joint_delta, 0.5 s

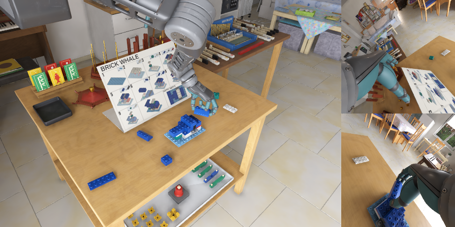R joints 63 58 -115 101 26 -71 137, 426 -391 108, 0 1 -100, 48 -88 -1, 61, tips 15 9 124, 24 84 125, 6 84 125, -10 41 61. L joints 69 17 -84 112 34 -97 88, 457 -51 379, 0 0 -100, -100 0 0, 96, tips 15 12 123, 21 -106 124, 4 -106 125, -13 -107 122. Torso joints 536. Base. Camera -215 -931 747, 51 59 -62, 76 -65 0

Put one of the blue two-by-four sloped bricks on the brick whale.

R437486543558601345733485t500504500i500498500m500497500r500500500 L500500500500500500500500 B500500500
